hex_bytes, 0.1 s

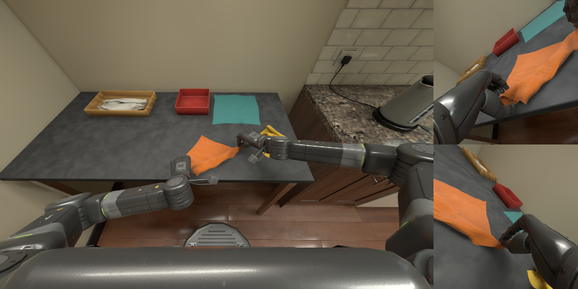R 112 552 418, -20 94 28, -54 -34 77, 0, tips 12 46 123, 21 47 125, 8 54 127, -13 47 122, -28 49 109. L -121 557 289, -6 96 27, 19 27 -94, 34, tips 15 -22 124, 21 -71 125, 4 -72 125, -13 -72 122, -27 -74 109. Base. Head 0 53. Camera 593, 0 80 60, 100 0 0

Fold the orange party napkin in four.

800800800800800800FED8008008008008008008008008008008008008008008007E37F27827D57FA810A48800800800800800800800800800800800800800800800800800800800800
